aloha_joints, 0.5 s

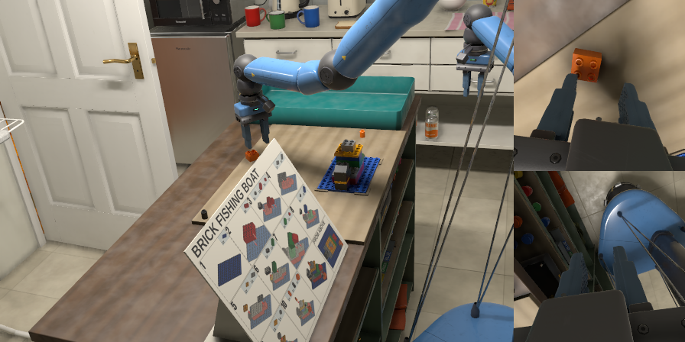R joints 22 -20 133 0 -113 52, 279 -297 972, 0 0 -100, -96 -27 0, 30. L joints 4 38 51 0 -90 -22, 647 252 929, -1 0 -100, -31 -95 1, 46. Torso joints 793. Base. Camera -580 1247 1657, 69 -55 -46, -67 -74 -11
[0.066, 0.663, 0.893, 0.004, -1.564, -0.376, 0.48, 0.391, -0.354, 2.329, 0.001, -1.976, 0.902, 0.31, 0.793, 0.000, 0.000, 0.000]

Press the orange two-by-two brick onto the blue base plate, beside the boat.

[0.084, 0.744, 0.691, 0.002, -1.436, -0.396, 0.48, 0.390, -0.354, 2.328, 0.001, -1.977, 0.903, 0.31, 0.793, 0.000, 0.000, 0.000]
